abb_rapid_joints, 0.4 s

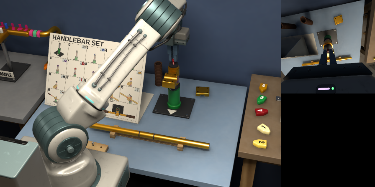R joints 41 53 49 80 -42 66 -162, 649 -135 1023, 0 -1 -100, -7 -100 1, 8. Torso joints 607. Base. Camera -552 -460 1860, 73 28 -63, 31 -95 -6
MoveAbsJ [40.7,53.3,48.9,79.7,-42.3,65.7,-161.8], vmax, fine, tool0;
g_MoveTo 7.5;
Set_torso [607.2];
Set_base [0.0,0.0,0.0];

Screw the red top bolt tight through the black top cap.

MoveAbsJ [40.3,53.7,48.7,79.2,-42.2,66.1,-161.9], vmax, fine, tool0;
g_MoveTo 0.0;
